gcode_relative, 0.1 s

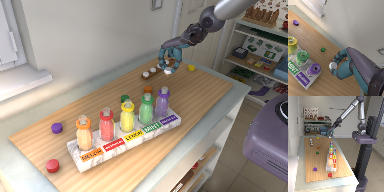R 499 21 1068, 0 0 -100, 100 7 0, 21, tips 15 27 124, 24 64 126, 6 63 125, -10 42 56, -22 41 51. Base. Camera 86 649 1491, 51 -62 -60, -73 -68 7

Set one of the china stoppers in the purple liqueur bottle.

G91 G1 X-5.2 Y8.8 Z-5.6 A-0.2 B0.0 C0.6 S6.5
